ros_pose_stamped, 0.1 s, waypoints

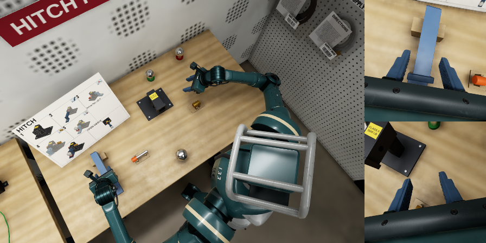R 494 -218 142, 57 26 -78, 42 -91 0, 49. L 514 355 84, 57 -16 -81, -27 -96 0, 54. Base. Camera 174 214 1179, 20 -25 -95, -76 -65 1
right_pose: {position: {x: 0.4935, y: -0.2177, z: 0.1416}, orientation: {x: -0.923, y: -0.201, z: -0.322, w: 0.068}}
right_gripper: {position: 0.0493}
left_pose: {position: {x: 0.5143, y: 0.3552, z: 0.0841}, orientation: {x: 0.942, y: -0.129, z: 0.308, w: 0.040}}
left_gripper: {position: 0.0540}
base: {forward: 0.0000, left: 0.0000, turn_left: 0.000}

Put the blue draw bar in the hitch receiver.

left_pose: {position: {x: 0.5213, y: 0.3540, z: 0.0580}, orientation: {x: 0.942, y: -0.128, z: 0.309, w: 0.040}}
left_gripper: {position: 0.0499}
base: {forward: 0.0007, left: 0.0006, turn_left: 0.001}
